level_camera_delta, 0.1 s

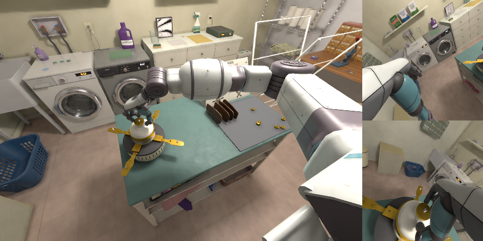R -200 481 453, 1 100 0, -95 1 31, 36, tips 21 19 142, 23 97 143, 9 54 92. L -592 127 59, 0 100 0, 42 0 -91, 119, tips 21 14 152, 30 -130 154, 6 -130 154. Base. Head -25 46. Camera 685, 0 72 69, 100 0 0

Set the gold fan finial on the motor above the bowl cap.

R500492500500500500499t501500500i500500501m500500501 B500500500 E500500
